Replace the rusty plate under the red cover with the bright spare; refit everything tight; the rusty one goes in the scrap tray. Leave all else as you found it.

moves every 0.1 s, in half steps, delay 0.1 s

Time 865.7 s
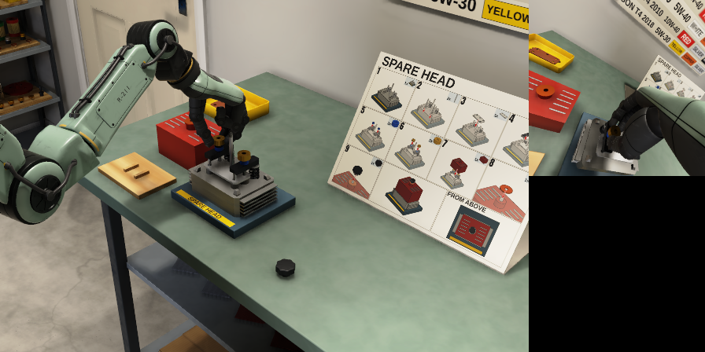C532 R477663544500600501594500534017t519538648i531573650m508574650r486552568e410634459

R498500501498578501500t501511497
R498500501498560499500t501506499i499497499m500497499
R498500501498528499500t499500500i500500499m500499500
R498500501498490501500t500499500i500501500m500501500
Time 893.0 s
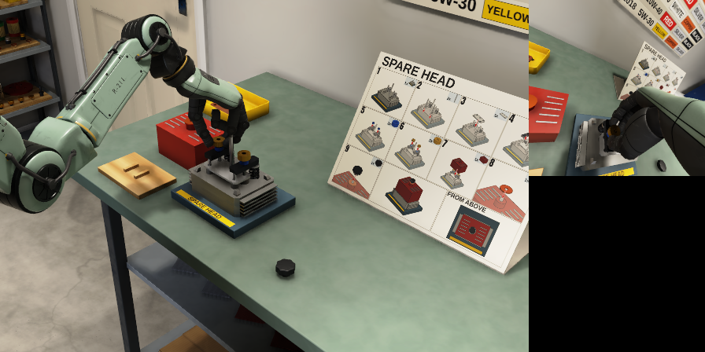C532 R477664544500600500600500508016t519538648i531575649m508573649r487550568e410631464

R499498502499538498500t501503499i500499499m500499499r500500501
R499498502498502501500t500500499i500501500m501500500r500499501
R500498500498462501500t501500500i500501500m501501500
R500500500500434500500t500499500i500501500
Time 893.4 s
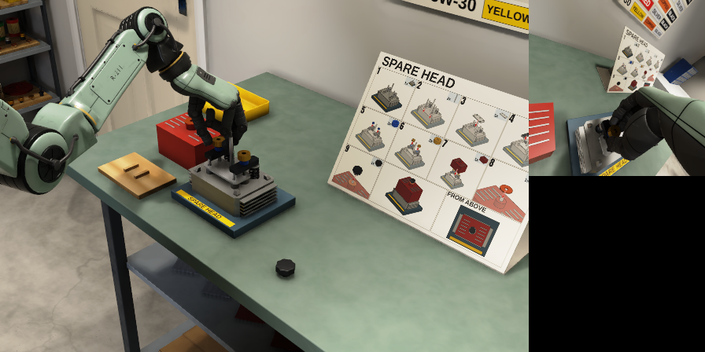C532 R477664544500600500600500498019t518537648i531576649m508575650r487550569e410629467

R500500500502426499500i500501500m500501500
R500500500500428500500t500497500i500503500m500503499
R500500500501430502500
R500500500502430501500m500503499
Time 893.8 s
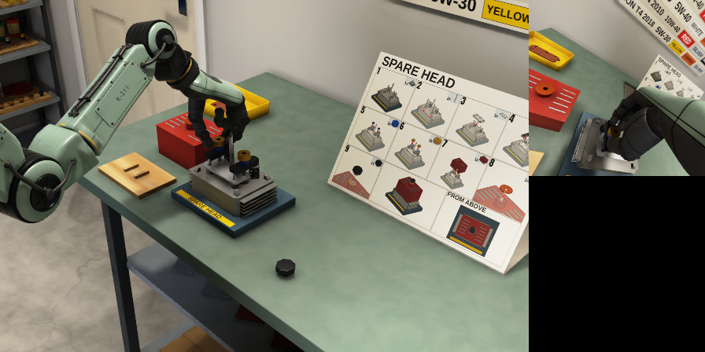C532 R477664544500600499582500557025t519534648i531579649m508578649r487550569e412635455

R501500498502432501500r500500501
R501500498501432502500m500502500r500499505
R501500498501430502500t500499500m500501501r500499507
R502500499501430502500t500498501i500501500m500501501r500499507
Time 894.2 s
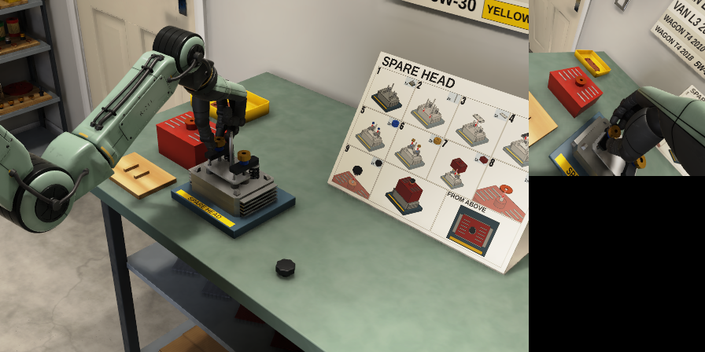C532 R477663544500600499541500591027t519534648i531579649m508580649r487549573e417635452

R502500499501430502500t501498501m500501501r500499507
R502500499501428502500t501502501i500497501m500498501
R501500498501426502500t501505500m500495500
R501500498501440502500t500506500i500496500
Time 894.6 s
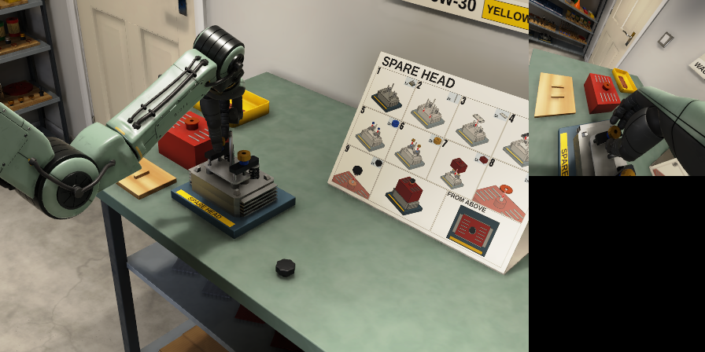C532 R477663544501600500487500599025t520534649i531578650m508579650r487548580e428628456

R502500499501470502500t500503499m500498499
R500500500499506502500t500510497i499494498m500495498r500501498
R498500499498544501500t501519494i498490497m499492497r500500496
R498500499500568500500t502521493i498489496m499490496
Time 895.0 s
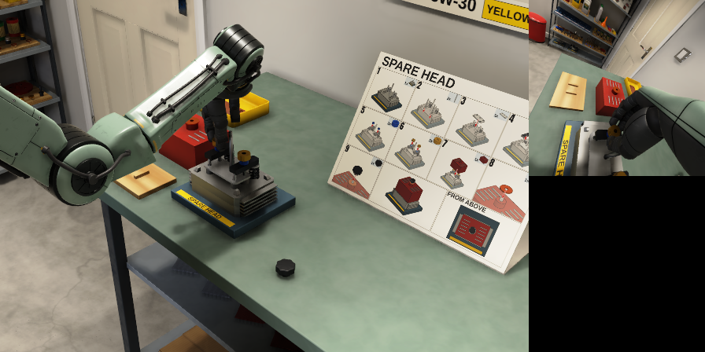C532 R478664544500600500489500599017t519538648i531575650m508575649r487549578e427628456

R498498501500574500500t503523493i498489497m499490496r500500496
R498500501500574500500r500500497
R498500501500572500500i498489497m500490496r500500497
R499498502499570498500t504520493r500500497
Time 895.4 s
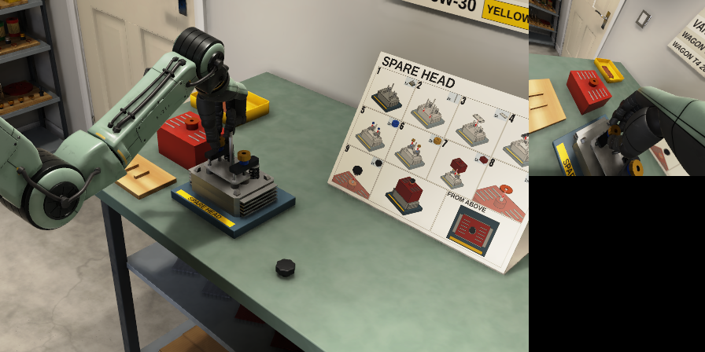C532 R477664544499600500543500590016t519540648i531575650m508575649r487548574e417635452

R499500502499570498500t503517494i498490497m500492497r500501497
R499500502499570498500t503515495i499492497m500493497r500501497
R499500502499570498500t502513496m500494498r500501497
R499500502499572498500t502513496i499493498
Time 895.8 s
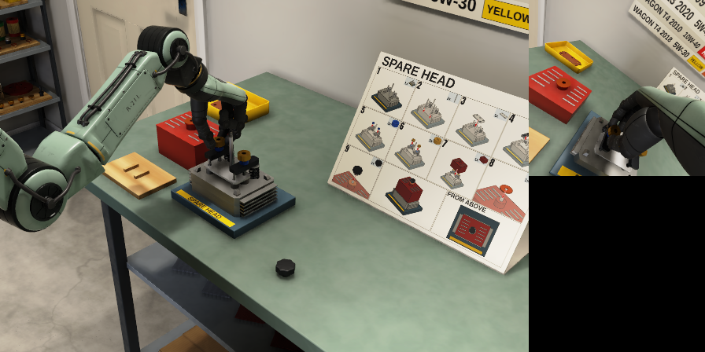C532 R477664544500600500583500556016t519539648i531574649m508574649r487549570e411635455

R499500502498572501500t502514496r500501498
R499500502498574501500t503515496i498492498r500502499
R499500504498576499500t503514496i499492498r500501499
R499500502498556499500t501507498i499496499m500497499
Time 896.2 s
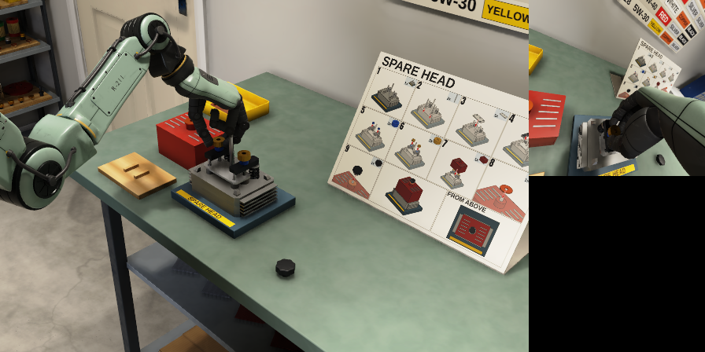C532 R477664544500600500600500502017t519539648i531574650m508575649r487551568e410630465

R501500502499524498500t500500499i501500500m500500499r500499501
R500500500500486500500t500499500i500501500m500501500
R500500500498450501500
R499500498498430501500t501500500i500502500m500501500
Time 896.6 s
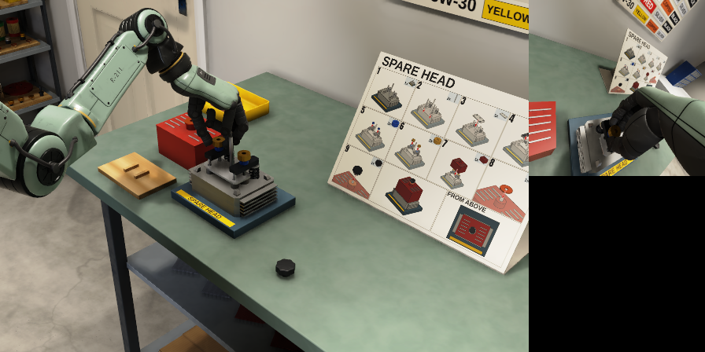C532 R477664545500600500599500510020t519537648i531576650m508576649r487550569e410631464

R499500498500426500500t500499500i500502500m500502500
R501500498502428499500t500497500i500504500m500504500
R502500499502430501500i500503500
R502500499501430502500t500497500m500502500r500499503
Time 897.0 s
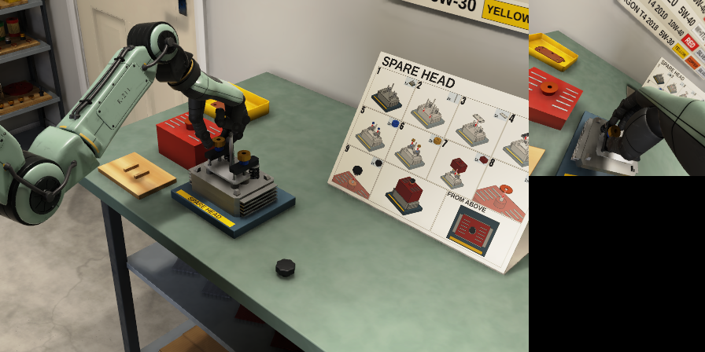C532 R477664544500600499579500561026t519535648i531579650m508580649r487550569e412635454

R502500499501430502500r500499506
R501500498502432501500t500498500r500499507
R501500498502432501500r500499507
R502500499501430502500
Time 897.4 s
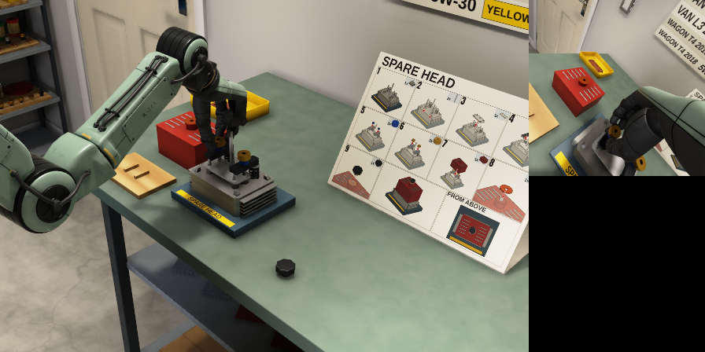C532 R477664544500600500543500590028t519533648i531580650m508580649r487549575e416635452

R502500499501428502500t501501501i499498500m500499501r500500504
R504500499501426502500t501504501i499495500m500496501r500500502
R502500499501426502500i500495500m500496500
R502498499501450502500t500502500i500499500m500499500
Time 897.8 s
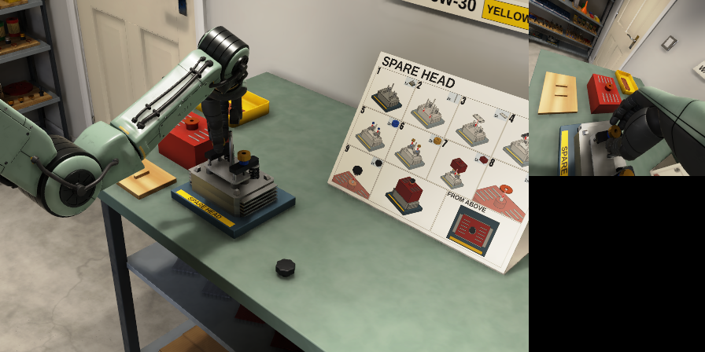C532 R477664544501600500481500598022t520535649i531576650m508577650r487548580e429627456

R500498500501482502500t500509498i500495499m500495499r500500498
R499500498498496501500t501518495i499491497m500492497r500500496
Rt502520494i499490497m500490496
Rt502514495i498492497m500493497r500500496
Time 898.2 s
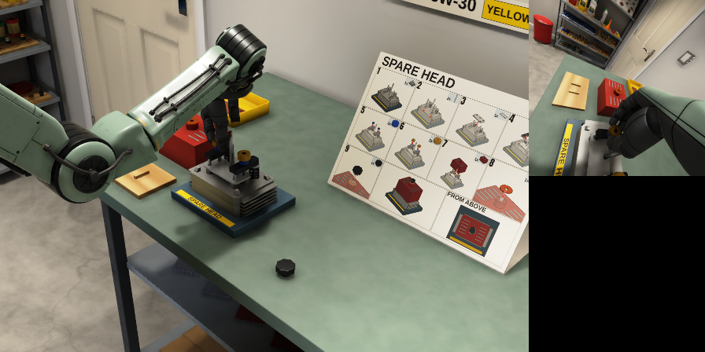C532 R478664544500600500473500596017t520539648i531575650m508575649r487548577e431625458

R500498500t501513496i498492498r500500497
Rt501512497i498493498m500494498r500500497
Rt501513497i499492498r500500497
Rr500501497
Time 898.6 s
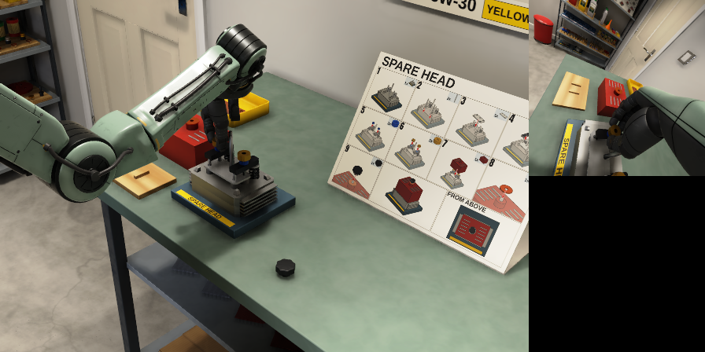C532 R478664544500600500473500596017t520538649i531575650m508575649r487548573e431625458

R500496500t501512497i499493498r500501497
Rt501510497i499494498m499496498r500501497
Rt501508498i499495499m499496499r500501497
Rt501507498i499496499m500497499
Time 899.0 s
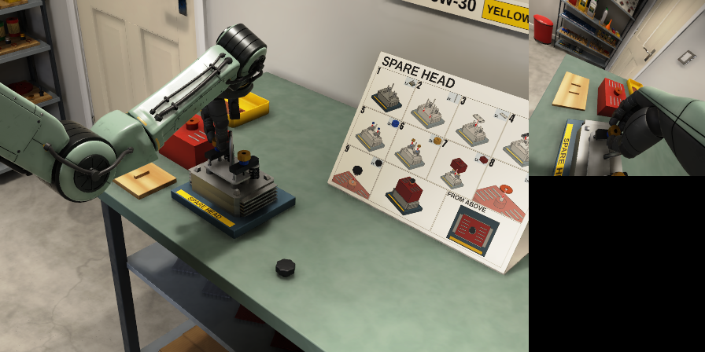C532 R478664544500600499473501596018t520538649i531575650m508574649r487550569e431625458

Rr499502499
R498498499500512500500t501506499i499496499
R498498499500542500500t501505499m500498499
R498498499500568500500r500500501
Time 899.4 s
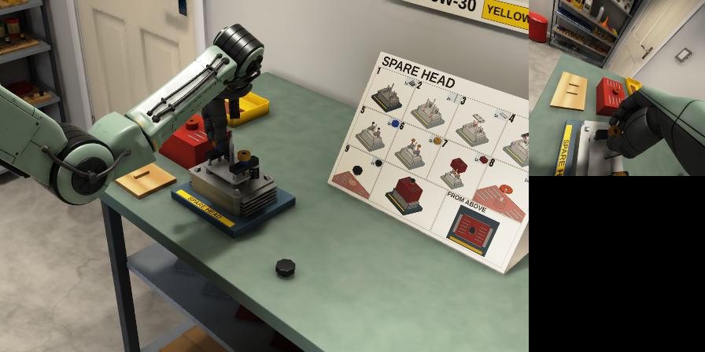C532 R477664544500600499487501599018t519537649i531575650m508575650r486552568e428628456

R498498499502574499500r500499502
R498498501502572499500i499497499
R498498501499572498500t501504499
R498498501499570498500r500500501
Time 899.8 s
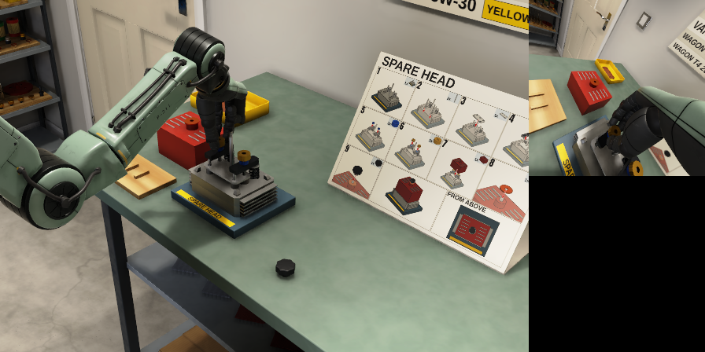C532 R477664544499600500536500593018t519538649i531575650m508576650r486551570e420634452

R498500501499568498500t501505499
R498500501499570498500t502506498i500496499m500496498
R498500501500570500500t502507498r500500499
R500500500498570501500
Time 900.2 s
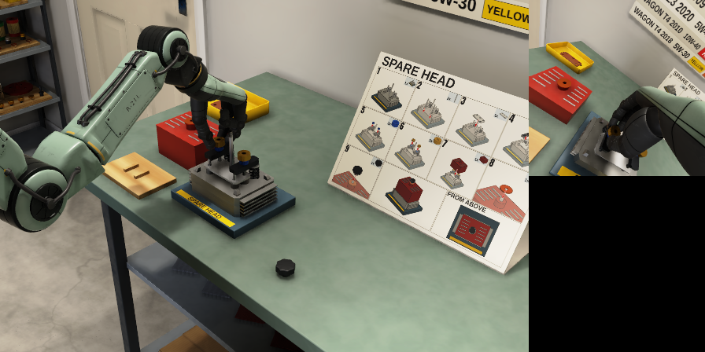C532 R477664544499600501582500557018t519538648i531575650m508575650r486551570e411635455

R498498501498572499500t502509498i499495499m499495498r500501498
R499498502498574499500t502512497i499493498m499493498
R499500502498574499500
R498498501498558499500m500494498r500500499
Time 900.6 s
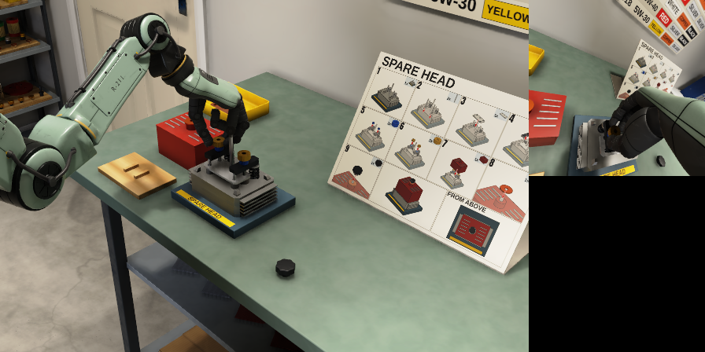C532 R477664544500600501600500504017t520538648i531574650m508574649r486552568e410630464

R500498500498528501500t502510497i499495498m500495498
Rt502508498i499495499m500496499
Rt502507498i499497499m500497499
hold
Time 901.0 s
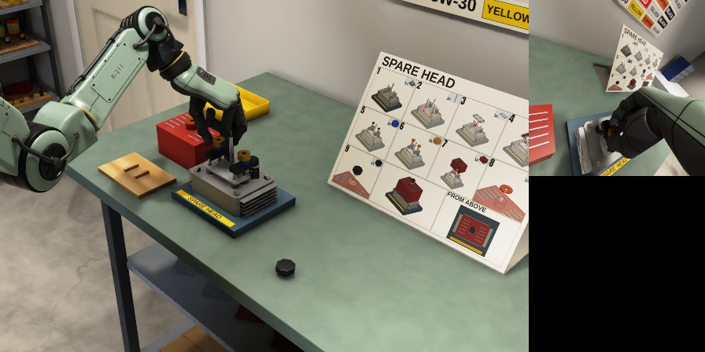C532 R477663544500600500600500492017t520538649i531574650m508575650r486551568e411628468

Rt501503499i499498499m500498499
Rt499500500i500499500m500499500
R500498500500484500500i501500500m500501500
R499500498500452500500t500499500i500501500
R499500498500430500500m500501500
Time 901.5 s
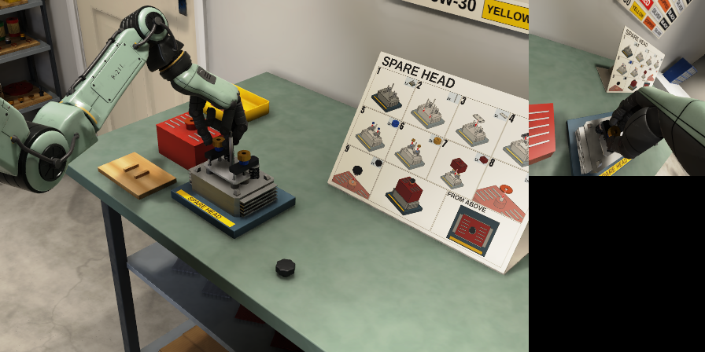C532 R477663545500600500600500502020t519537649i532575650m508576650r486551568e410631464

R499500498502426499500t500499500i500502500m500501500
R499500498502428499500t500496500i500504500m500505500
R499500498500430500500
R501500498501430502500m500503500r500499502
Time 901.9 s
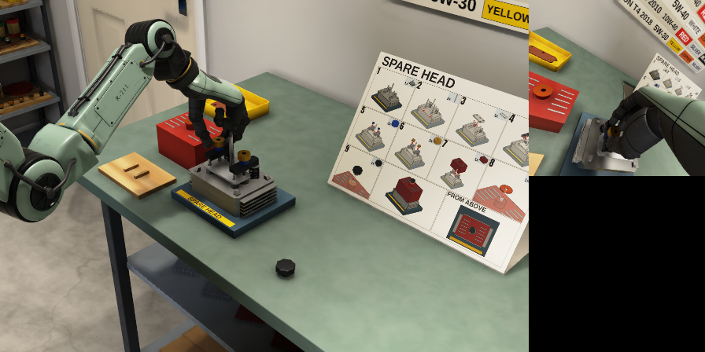C532 R477663544500600499584500555025t519534649i532578650m508579650r486551568e412635455

R501500498502430501500r500499506
R501502498502432501500i499501500r501497508
R501502498501432502500r501498508
R502500499501430502500r500499506
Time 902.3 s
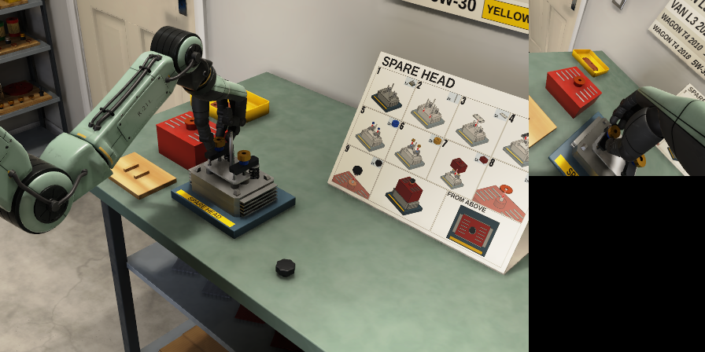C532 R477663544501600500550500587029t519532649i531580650m508581650r486550573e416635452

R502500499501428502500t500502500i500498500m500498500r500500504
R502500499501426502500t500505500i500495500m500495500
R502500499501426502500i500495500m500495500
R502500499501448502500t500501500i500499500m500499500
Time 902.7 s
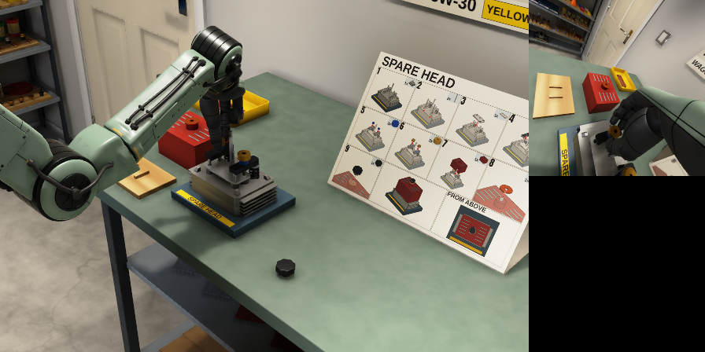C532 R477664544501600500490500599023t519535649i531577650m508578650r487549579e428628456

R500500500501478502500t501507498i500496499m500497498r500500499
R498500499501518502500t501516495i499492497m500493496r500500496
R498498499498554501500t502520494i499490497m500491496
R496498501500572500500t502516495i498492497m500493498r500500496
